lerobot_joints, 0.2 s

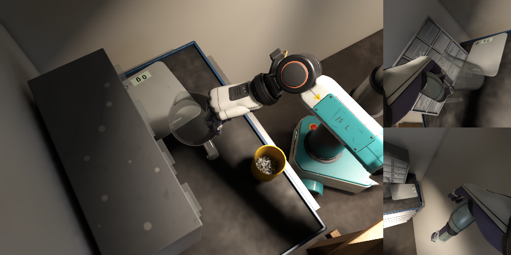R joints 138 5 -81 69 -84 102 -115, 444 85 1525, 0 0 -100, 100 0 0, 93, tips 15 -10 122, 21 103 119, 4 105 123, -13 105 119, -28 101 98. L joints 44 78 -39 116 42 -72 50, 515 429 1132, 14 20 -97, -95 -25 -19, 0, tips 16 -35 122, 22 -49 119, 4 -48 124, -13 -56 118, -28 -49 106. Torso joints 513. Camera 480 755 1819, 11 -39 -92, -96 -27 -1
{"right_j1.pos": 138.3, "right_j2.pos": 5.5, "right_j3.pos": -81.3, "right_j4.pos": 69.5, "right_j5.pos": -83.7, "right_j6.pos": 102.5, "right_j7.pos": -114.5, "right_grip.pos": 100, "right_thumb_x.pos": 14.8, "right_thumb_y.pos": -9.7, "right_thumb_z.pos": 122.0, "right_index_x.pos": 21.3, "right_index_y.pos": 103.4, "right_index_z.pos": 119.1, "right_middle_x.pos": 3.9, "right_middle_y.pos": 105.1, "right_middle_z.pos": 122.9, "right_ring_x.pos": -12.6, "right_ring_y.pos": 105.4, "right_ring_z.pos": 119.5, "right_little_x.pos": -28.4, "right_little_y.pos": 101.5, "right_little_z.pos": 98.4, "left_j1.pos": 44.2, "left_j2.pos": 78.1, "left_j3.pos": -39.4, "left_j4.pos": 116.4, "left_j5.pos": 41.8, "left_j6.pos": -72.1, "left_j7.pos": 50.2, "left_grip.pos": 0, "left_thumb_x.pos": 15.7, "left_thumb_y.pos": -35.3, "left_thumb_z.pos": 121.6, "left_index_x.pos": 22.0, "left_index_y.pos": -48.7, "left_index_z.pos": 119.2, "left_middle_x.pos": 3.5, "left_middle_y.pos": -48.2, "left_middle_z.pos": 123.6, "left_ring_x.pos": -12.5, "left_ring_y.pos": -56.1, "left_ring_z.pos": 118.4, "left_little_x.pos": -28.0, "left_little_y.pos": -49.4, "left_little_z.pos": 105.9, "t1.pos": 512.9}

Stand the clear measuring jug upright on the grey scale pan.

{"right_j1.pos": 138.3, "right_j2.pos": 5.5, "right_j3.pos": -81.3, "right_j4.pos": 69.5, "right_j5.pos": -83.7, "right_j6.pos": 102.5, "right_j7.pos": -114.5, "right_grip.pos": 100, "right_thumb_x.pos": 14.8, "right_thumb_y.pos": -9.7, "right_thumb_z.pos": 122.0, "right_index_x.pos": 21.3, "right_index_y.pos": 103.4, "right_index_z.pos": 119.1, "right_middle_x.pos": 3.9, "right_middle_y.pos": 105.1, "right_middle_z.pos": 122.9, "right_ring_x.pos": -12.6, "right_ring_y.pos": 105.3, "right_ring_z.pos": 119.5, "right_little_x.pos": -28.4, "right_little_y.pos": 101.5, "right_little_z.pos": 98.4, "left_j1.pos": 52.0, "left_j2.pos": 67.5, "left_j3.pos": -43.7, "left_j4.pos": 111.9, "left_j5.pos": 36.5, "left_j6.pos": -80.8, "left_j7.pos": 44.1, "left_grip.pos": 0, "left_thumb_x.pos": 15.9, "left_thumb_y.pos": -54.9, "left_thumb_z.pos": 113.8, "left_index_x.pos": 20.2, "left_index_y.pos": -39.8, "left_index_z.pos": 115.5, "left_middle_x.pos": 5.0, "left_middle_y.pos": -38.8, "left_middle_z.pos": 118.7, "left_ring_x.pos": -12.5, "left_ring_y.pos": -56.6, "left_ring_z.pos": 118.3, "left_little_x.pos": -27.9, "left_little_y.pos": -49.4, "left_little_z.pos": 105.9, "t1.pos": 513.4}
